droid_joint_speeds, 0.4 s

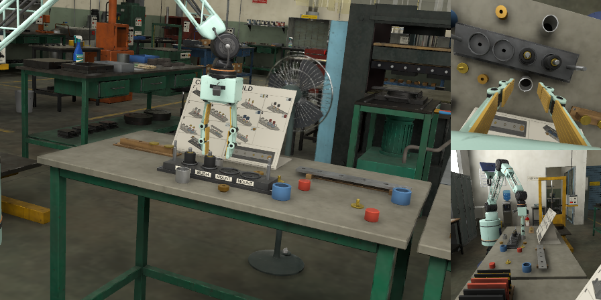R joints 54 40 97 0 42 -60, 504 -650 74, 0 0 -100, -11 99 0, 70. Torso joints 83. Base. Camera -1049 -1403 481, 88 41 -23, 44 -90 8

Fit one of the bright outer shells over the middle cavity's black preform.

[0.00, 0.07, 0.04, 0.00, -0.11, 0.00, 0.60, 0.000, 0.000, 0.000, 0.000]
